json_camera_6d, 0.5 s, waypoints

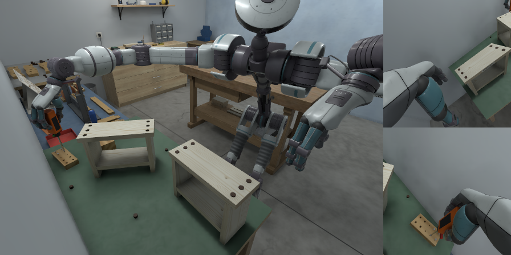R -619 -20 882, -5 85 52, -46 45 -77, 36, tips 9 32 151, 30 85 154, 7 92 155. L 291 59 492, 0 84 54, 81 -31 50, 100, tips 21 3 153, 30 -118 155, 6 -118 154. Base. Camera 646, 0 -85 -53
{"right": {"position": [-0.619, -0.020, 0.882], "rotation": [0.887, 0.276, -0.370, -0.459, 0.446, -0.769], "gripper": 0.036, "thumb": [0.009, 0.032, 0.151], "index": [0.030, 0.085, 0.154], "middle": [0.007, 0.092, 0.155]}, "left": {"position": [0.291, 0.059, 0.492], "rotation": [-0.587, -0.438, 0.681, 0.810, -0.313, 0.496], "gripper": 0.100, "thumb": [0.021, 0.003, 0.153], "index": [0.030, -0.118, 0.155], "middle": [0.006, -0.118, 0.154]}, "base": [0.000, 0.000, 0.000]}

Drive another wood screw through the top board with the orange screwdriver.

{"right": {"position": [-0.619, -0.013, 0.886], "rotation": [0.886, 0.280, -0.369, -0.461, 0.442, -0.769], "gripper": 0.021, "thumb": [0.012, 0.052, 0.146], "index": [0.030, 0.074, 0.151], "middle": [0.006, 0.082, 0.152]}, "left": {"position": [0.291, 0.059, 0.492], "rotation": [-0.587, -0.438, 0.681, 0.810, -0.313, 0.496], "gripper": 0.100, "thumb": [0.021, 0.002, 0.153], "index": [0.030, -0.118, 0.155], "middle": [0.006, -0.118, 0.154]}, "base": [0.000, 0.000, 0.000]}
